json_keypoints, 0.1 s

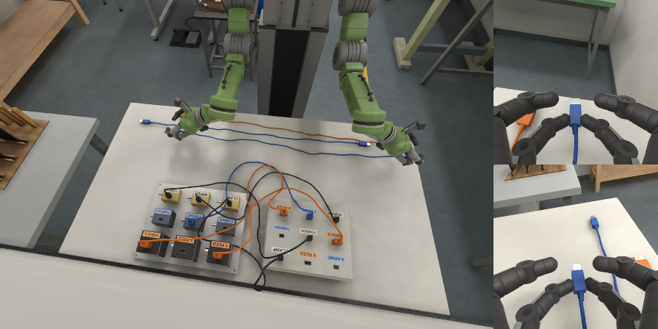R 395 -396 893, -5 -81 -59, -99 12 -8, 36, tips 18 -26 131, 18 26 131, -18 17 147, -18 -9 144. L 406 430 899, -2 82 -57, 99 8 8, 36, tips 18 26 130, 18 -26 131, -18 -13 146, -18 13 146. Base. Camera 865 -44 1580, -46 -9 -89, -14 99 -3
{"right": {"points": [400.4, -298.5, 963.7, 422.5, -398.8, 895.6, 367.5, -392.3, 890.9], "thumb": [18.4, -26.0, 130.7], "index": [18.4, 25.6, 130.8], "middle": [-18.4, 17.0, 147.3], "ring": [-18.4, -9.0, 144.4]}, "left": {"points": [407.8, 331.7, 967.8, 433.4, 432.3, 901.5, 378.0, 427.8, 896.8], "thumb": [18.4, 26.1, 130.5], "index": [18.4, -25.7, 130.8], "middle": [-18.4, -13.2, 145.8], "ring": [-18.4, 13.0, 145.8]}, "base": [0.0, 0.0, 0.000]}

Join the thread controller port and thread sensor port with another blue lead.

{"right": {"points": [425.7, -301.3, 1001.3, 444.5, -396.4, 925.3, 390.7, -384.0, 916.9], "thumb": [18.4, -25.7, 131.1], "index": [18.4, 26.1, 130.6], "middle": [-18.4, -5.6, 137.6], "ring": [-18.4, 13.0, 132.4]}, "left": {"points": [435.0, 322.8, 1007.8, 458.0, 419.1, 934.4, 403.8, 408.5, 925.0], "thumb": [18.4, 25.9, 130.9], "index": [18.4, -26.3, 130.7], "middle": [-18.4, 9.7, 134.8], "ring": [-18.4, -9.3, 135.6]}, "base": [0.0, 0.1, 0.000]}
